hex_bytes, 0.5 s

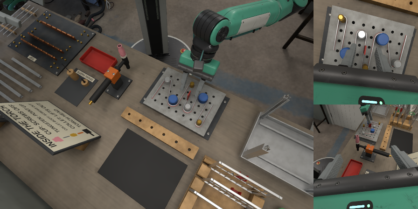R -388 324 436, 86 46 -22, -12 -22 -97, 110. L 65 547 284, -21 90 -38, -87 0 49, 43. Camera 1454, -8 92 39, 100 9 0

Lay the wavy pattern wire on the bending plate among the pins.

8008008008008008000009EB82D2D480080080000D
